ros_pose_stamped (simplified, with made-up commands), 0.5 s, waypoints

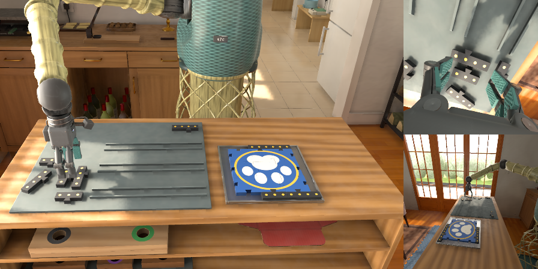R 840 -447 70, 0 0 -100, 99 16 0, 82. Base. Camera 1680 -42 725, -85 -1 -53, -3 100 2
pose: {position: {x: 0.8398, y: -0.4469, z: 0.0700}, orientation: {x: -0.648, y: -0.762, z: -0.002, w: 0.000}}
gripper: {position: 0.0823}
base: {forward: 0.0000, left: 0.0000, turn_left: 0.000}

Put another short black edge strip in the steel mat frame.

pose: {position: {x: 0.8386, y: -0.4750, z: 0.0507}, orientation: {x: -0.690, y: -0.724, z: 0.002, w: -0.001}}
base: {forward: 0.0001, left: 0.0000, turn_left: 0.000}
